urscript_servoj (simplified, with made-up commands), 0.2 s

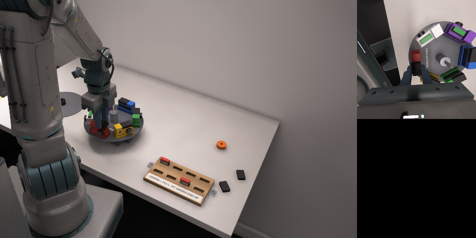R joints -44 4 -42 138 5 38 -77, 366 20 120, 0 0 -100, 97 -24 0, 23. Torso joints 486. Camera -363 -355 759, 78 14 -61, 23 -97 8
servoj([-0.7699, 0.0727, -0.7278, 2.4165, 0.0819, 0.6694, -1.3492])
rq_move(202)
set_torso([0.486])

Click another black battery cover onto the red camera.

servoj([-0.7600, 0.0950, -0.7229, 2.4241, 0.1077, 0.6461, -1.3754])
rq_move(223)
